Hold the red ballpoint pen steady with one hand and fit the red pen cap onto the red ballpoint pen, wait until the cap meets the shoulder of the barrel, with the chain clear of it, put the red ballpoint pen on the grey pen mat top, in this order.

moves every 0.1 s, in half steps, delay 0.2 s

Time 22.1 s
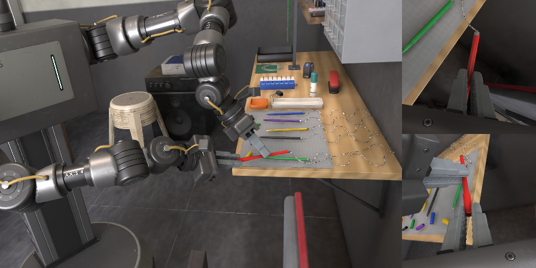C527 R514614444586537537515550415009e394596403 L532613447557582488517474405007e508528506

hold
R498500499500500500510
R498500499500500500509
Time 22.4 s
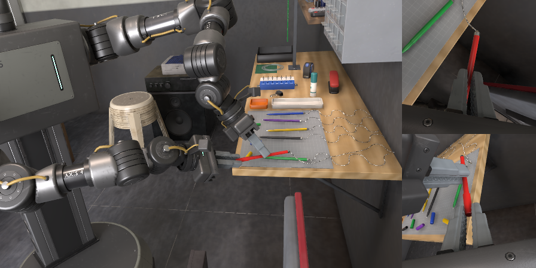C527 R514614444586536537515550415009e393596403 L532613447557582488517474405007e508528506

hold
hold
R494498499
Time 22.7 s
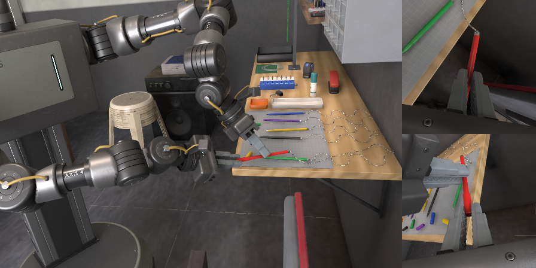C527 R514614444586536537515550415009e393596403 L532613447557582488517474405007e508528506

R483492494
R467486485 L501500503
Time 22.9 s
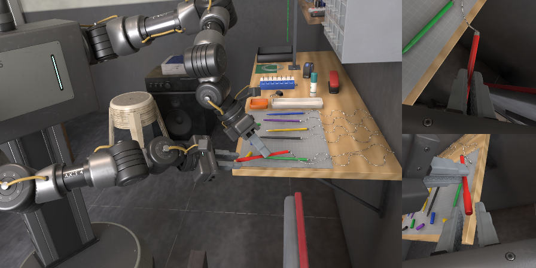C527 R513614444586536537515550415018e393596403 L532613447557581488517474405007e508528506

R446476477 L513504517504504500500
R433468471 L527510533509508501500
